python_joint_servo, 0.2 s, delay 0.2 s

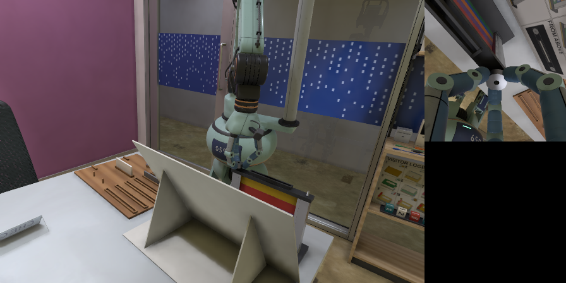R joints -27 22 110 -5 42 104, 393 209 199, -1 0 -100, 29 -96 0, 18, tips 0 -16 145, 15 10 145, -15 8 146. Torso joints 282. Base. Camera 994 461 491, -82 -47 -34, -52 85 7
arm.servo_j([-0.476, 0.388, 1.924, -0.088, 0.726, 1.813])
arm.gripper.move(0.018)
arm.move_thumb(0.000, -0.016, 0.145)
arm.move_index(0.015, 0.010, 0.145)
arm.move_middle(-0.015, 0.008, 0.146)
torso.move(0.282)
base.move(0.000, 0.000, 0.000)

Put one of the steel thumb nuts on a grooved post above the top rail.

arm.servo_j([-0.476, 0.388, 1.918, -0.087, 0.728, 2.685])
arm.gripper.move(0.003)
arm.move_thumb(0.001, 0.003, 0.135)
arm.move_index(-0.009, -0.006, 0.128)
arm.move_middle(0.011, -0.001, 0.131)
